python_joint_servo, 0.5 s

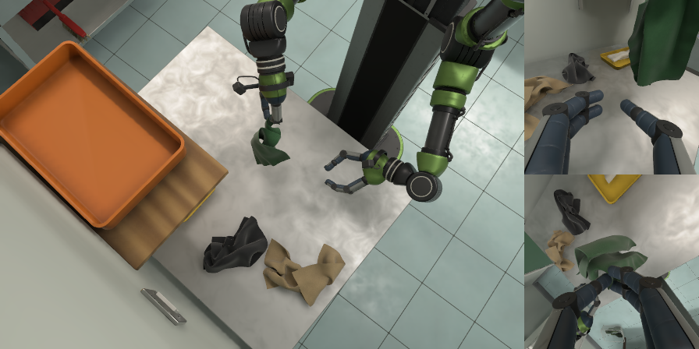R joints -15 -18 136 30 -75 142, 382 -69 1139, 15 14 -98, -55 -81 -20, 0, tips 0 -8 145, 12 3 147, -12 3 146. L joints 26 -22 93 64 -105 -7, 354 117 980, 63 -64 -44, -70 -72 5, 24, tips 0 21 146, 12 -20 147, -12 -20 146. Torso joints 842. Base. Camera 729 210 2141, -21 -19 -96, -66 75 0
right.servo_j([-0.270, -0.320, 2.380, 0.522, -1.317, 2.487])
right.gripper.move(0.000)
right.move_thumb(0.000, -0.008, 0.145)
right.move_index(0.012, 0.003, 0.147)
right.move_middle(-0.012, 0.003, 0.146)
left.servo_j([0.457, -0.389, 1.624, 1.123, -1.840, -0.123])
left.gripper.move(0.024)
left.move_thumb(0.000, 0.021, 0.146)
left.move_index(0.012, -0.020, 0.147)
left.move_middle(-0.012, -0.020, 0.146)
torso.move(0.842)
base.move(0.000, 0.000, 0.000)

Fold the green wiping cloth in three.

right.servo_j([-0.072, -0.191, 2.478, 0.558, -1.492, 2.623])
right.move_thumb(0.000, 0.017, 0.130)
right.move_index(0.012, -0.018, 0.135)
right.move_middle(-0.012, -0.015, 0.135)
left.servo_j([0.417, -0.345, 1.492, 1.180, -1.896, -0.360])
left.move_middle(-0.012, -0.019, 0.147)
